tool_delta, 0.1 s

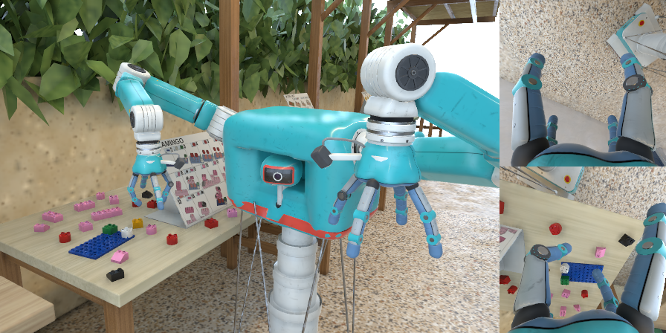R -255 324 939, 0 100 1, -88 1 -47, 48, tips 0 -31 123, 96 0 108, 0 31 123, -96 0 108. L 183 209 480, 0 100 0, -72 0 70, 126, tips 0 73 123, 73 0 123, 0 -73 123, -73 0 123. Base. Camera 482, 0 24 97, 100 -1 0

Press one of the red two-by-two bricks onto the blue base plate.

R500500499500500500501t500500500i500500500m500499500r500500500 L499500500500500500500 B477501489
